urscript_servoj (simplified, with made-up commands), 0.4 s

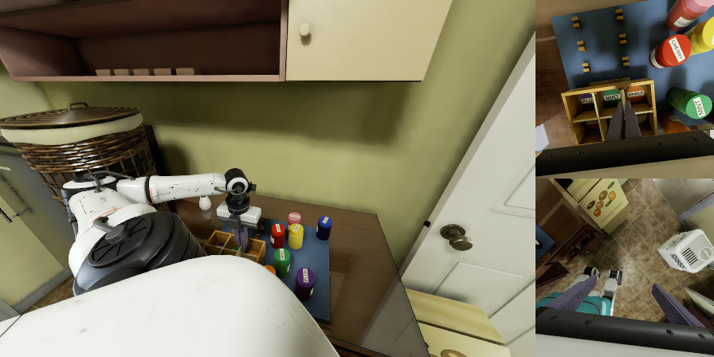R joints 151 52 -111 118 -45 99 -117, 303 -218 392, 0 0 -100, 0 -100 0, 128. L joints 105 122 -114 125 -103 85 -126, 208 509 76, 0 1 -100, 76 -65 0, 3. Torso joints 360. Base. Head 65 29. Camera 108 82 581, 37 79 -48, 91 -42 0
right: servoj([2.6418, 0.9010, -1.9398, 2.0529, -0.7829, 1.7345, -2.0476])
right: rq_move(0)
left: servoj([1.8267, 2.1248, -1.9874, 2.1739, -1.7985, 1.4873, -2.1957])
left: rq_move(249)
set_torso([0.360])
set_base([0.000, 0.000, 0.0000])
set_head([1.1376, 0.5046])

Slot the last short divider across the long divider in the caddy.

right: servoj([2.6414, 0.9001, -1.9398, 2.0522, -0.7828, 1.7343, -2.0475])
left: servoj([1.8120, 2.1136, -2.0404, 2.1579, -1.8266, 1.4250, -2.1902])
left: rq_move(255)
set_head([1.1350, 0.5047])
